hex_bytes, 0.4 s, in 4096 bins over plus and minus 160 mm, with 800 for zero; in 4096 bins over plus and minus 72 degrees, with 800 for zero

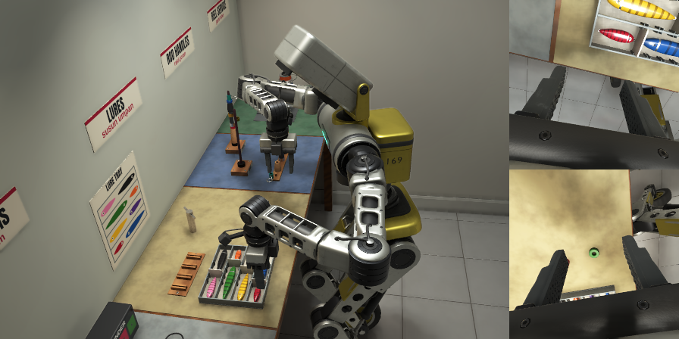R 1 856 1328, 0 100 0, 98 0 -20, 60. L -65 909 915, 0 100 1, 20 -1 98, 60. Base. Camera 1033, -5 54 84, 100 10 0

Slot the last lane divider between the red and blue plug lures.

9A074B9FE80080080074C800800800800800800742800800800
